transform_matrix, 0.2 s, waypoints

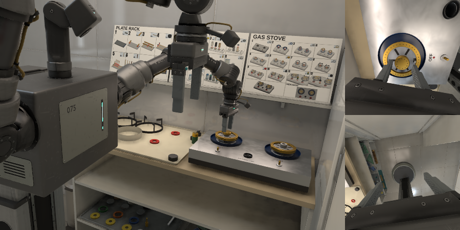R 451 -76 479, 0 0 -100, 0 -100 0, 110. L 434 715 153, 0 0 -100, -31 -95 0, 51. Base. Camera 620 -650 631, -32 90 -30, 94 35 5
right matrix: 1.000 0.000 0.000 0.451 0.000 -1.000 -0.001 -0.076 0.000 0.001 -1.000 0.479; gripper: 0.110
left matrix: 0.951 -0.309 0.002 0.434 -0.309 -0.951 -0.002 0.715 0.003 0.002 -1.000 0.153; gripper: 0.051
base: 0.000 0.000 0.000

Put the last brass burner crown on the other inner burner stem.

right matrix: 1.000 0.000 0.001 0.450 0.000 -1.000 0.000 -0.076 0.001 0.000 -1.000 0.479
left matrix: 0.954 -0.301 -0.005 0.399 -0.301 -0.954 0.007 0.706 -0.007 -0.005 -1.000 0.168
